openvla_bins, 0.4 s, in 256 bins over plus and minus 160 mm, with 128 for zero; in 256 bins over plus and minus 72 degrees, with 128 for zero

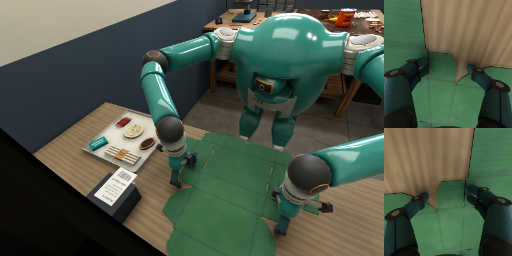R -25 161 652, 14 67 73, 44 -70 56, 75, tips 0 -46 145, 12 46 147, -12 46 147. L 253 246 527, 12 67 73, -41 70 -58, 74, tips 0 45 145, 12 -46 147, -12 -46 147. Base. Camera 576, -8 -73 -67

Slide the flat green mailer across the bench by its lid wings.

148 125 127 128 128 128 157 128 127 128 128 128 128 128 128 128 116 112 137 128 130 129 167 128 128 128 128 128 128 128 128 128 128 128 128
